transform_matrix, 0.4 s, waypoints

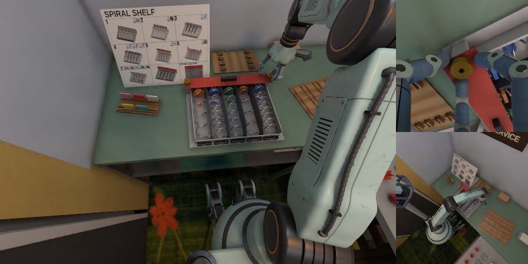R 530 -159 87, -1 0 -100, -54 84 1, 36, tips 0 -26 147, 22 13 146, -23 13 147. Base. Camera 40 205 602, 42 -4 -90, -9 -100 0
matrix: -0.840 -0.542 -0.011 0.530 -0.542 0.840 0.001 -0.159 0.009 0.006 -1.000 0.087; gripper: 0.036; thumb: 0.000 -0.026 0.147; index: 0.022 0.013 0.146; middle: -0.023 0.013 0.147
base: 0.000 0.000 0.000

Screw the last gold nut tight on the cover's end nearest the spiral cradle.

matrix: -0.552 -0.834 -0.011 0.531 -0.834 0.552 -0.002 -0.160 0.008 0.008 -1.000 0.087; gripper: 0.022; thumb: 0.000 -0.018 0.146; index: 0.016 0.009 0.146; middle: -0.016 0.009 0.146
